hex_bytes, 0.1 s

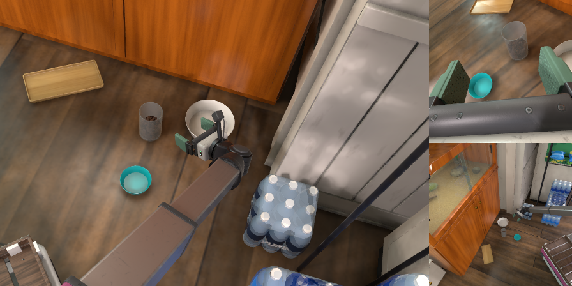R 98 1205 755, -67 34 66, 73 12 68, 94. Camera 1478, 12 85 51, 99 -14 0

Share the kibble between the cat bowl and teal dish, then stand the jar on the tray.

7F484E9118157AF7E7000
